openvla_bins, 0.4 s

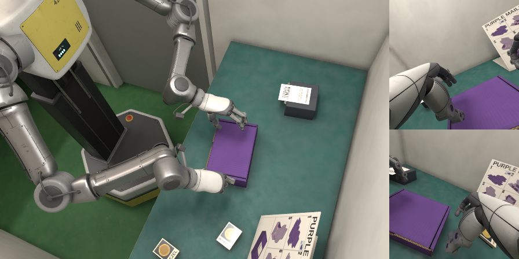R 78 166 1127, 23 16 96, 95 18 -26, 28, tips 15 20 122, 17 81 123, 7 47 80, -10 43 71. L 126 -11 1177, 45 60 67, -86 9 50, 72, tips 11 -6 134, 26 -93 136, 7 -94 135, -11 -44 71. Base. Camera 1188, -13 -47 -87

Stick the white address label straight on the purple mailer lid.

131 130 118 130 131 131 35 129 133 128 129 123 128 128 128 128 128 128 128 145 105 134 127 185 98 136 129 123 128 128 134 128 128 133 128 128 128 128 128 128 128
